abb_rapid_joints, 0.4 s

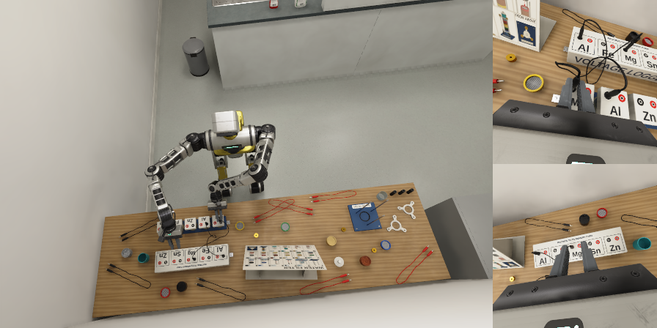R joints 105 49 -87 71 -99 72 -156, 639 -339 1086, 60 0 -80, 0 -100 0, 23. L joints 106 -15 -117 88 -124 74 -64, 483 -126 912, 77 0 -64, -1 -100 0, 11. Torso joints 359. Base. Camera 861 76 2467, -42 0 -91, 11 99 -5
T_ROB_R: MoveAbsJ [105.1,48.7,-87.2,71.4,-99.3,72.4,-156.2], vmax, fine, tool0;
T_ROB_R: g_MoveTo 23.4;
T_ROB_L: MoveAbsJ [105.9,-14.7,-117.0,88.5,-123.7,74.4,-64.5], vmax, fine, tool0;
T_ROB_L: g_MoveTo 10.9;
Set_torso [359.5];
Set_base [0.0,0.0,0.0];

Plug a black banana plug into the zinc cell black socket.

T_ROB_R: MoveAbsJ [105.1,48.7,-87.2,71.4,-99.3,72.5,-156.3], vmax, fine, tool0;
T_ROB_L: MoveAbsJ [103.7,-14.4,-116.7,88.1,-125.7,75.3,-64.7], vmax, fine, tool0;
T_ROB_L: g_MoveTo 0.0;
